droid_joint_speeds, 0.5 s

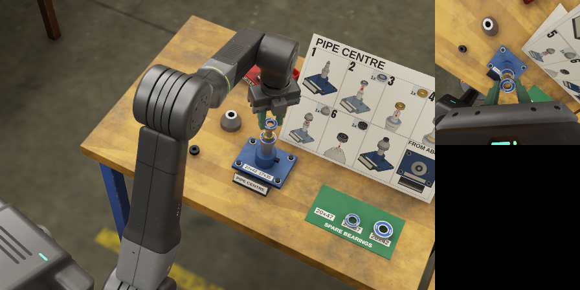R joints 0 32 76 0 72 -42, 574 -63 176, 0 0 -100, 67 -74 0, 33. Torso joints 425. Base. Camera -270 -323 1266, 54 25 -81, 44 -90 1

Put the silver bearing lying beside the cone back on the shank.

[0.00, 0.05, 0.07, 0.00, -0.12, 0.00, 1.00, 0.000, 0.000, 0.000, 0.000]
